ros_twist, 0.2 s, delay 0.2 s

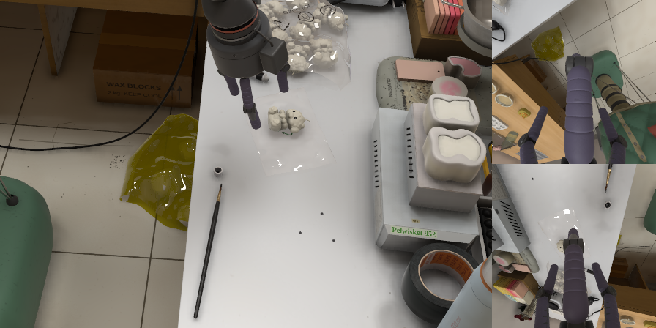R 714 -90 110, 26 8 -96, -86 -44 -27, 71. L 479 123 210, 0 0 -100, 0 -100 0, 102. Camera 668 -798 838, 3 63 -78, 100 3 7

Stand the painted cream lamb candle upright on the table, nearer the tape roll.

right_twist: {linear: {x: 0.041, y: 0.039, z: -0.065}, angular: {x: 0.07, y: -0.05, z: -0.30}}
right_gripper: {position: 0.071}
left_twist: {linear: {x: 0.001, y: 0.002, z: -0.001}, angular: {x: 0.00, y: 0.00, z: 0.00}}
left_gripper: {position: 0.102}
